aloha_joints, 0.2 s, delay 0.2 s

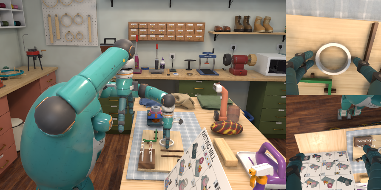R joints 118 88 -59 117 130 -112 -23, 307 -257 1218, 0 0 -100, 0 100 0, 126, tips 0 -75 146, 12 74 147, -12 74 147. L joints 78 51 -57 102 -99 96 -22, 466 144 917, 0 0 -100, 5 -100 1, 89, tips 0 54 145, 12 -53 147, -12 -52 147. Torso joints 468. Base. Camera 435 -989 1540, -9 95 -30, 100 9 1
[1.360, 0.887, -1.001, 1.788, -1.725, 1.680, -0.385, 0.71, 0.000, 0.054, 0.145, 0.012, -0.053, 0.147, -0.012, -0.052, 0.147, 2.068, 1.539, -1.023, 2.045, 2.271, -1.955, -0.406, 1.00, 0.000, -0.075, 0.146, 0.012, 0.074, 0.147, -0.012, 0.074, 0.147, 0.468, 0.000, 0.000, 0.000]

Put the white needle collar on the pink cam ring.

[1.360, 0.887, -1.001, 1.790, -1.725, 1.680, -0.382, 0.60, 0.000, 0.048, 0.145, 0.012, -0.044, 0.147, -0.012, -0.045, 0.147, 2.068, 1.539, -1.023, 2.045, 2.271, -1.955, -0.406, 1.00, 0.000, -0.075, 0.146, 0.012, 0.074, 0.147, -0.012, 0.074, 0.147, 0.468, 0.000, 0.000, 0.000]
